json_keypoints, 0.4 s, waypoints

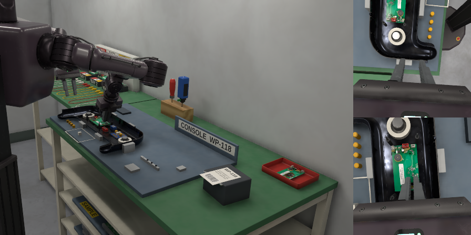R 445 -167 51, 24 34 -91, 81 -58 0, 6. L 509 53 131, -20 -28 -94, -81 59 0, 30. Base. Camera -1024 -943 664, 90 26 -34, 29 -95 4
{"right": {"points": [416.3, -207.8, 160.2, 434.8, -159.4, 51.3, 455.9, -174.4, 51.2]}, "left": {"points": [533.1, 86.1, 243.4, 488.4, 67.8, 130.7, 529.1, 38.0, 130.7]}, "base": [0.0, 0.0, 0.000]}

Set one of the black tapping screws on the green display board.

{"right": {"points": [416.5, -208.3, 153.7, 437.4, -161.6, 44.7, 453.7, -173.2, 44.7]}, "left": {"points": [532.8, 86.0, 243.5, 488.1, 67.6, 130.8, 528.8, 37.8, 130.8]}, "base": [0.2, 0.3, 0.000]}
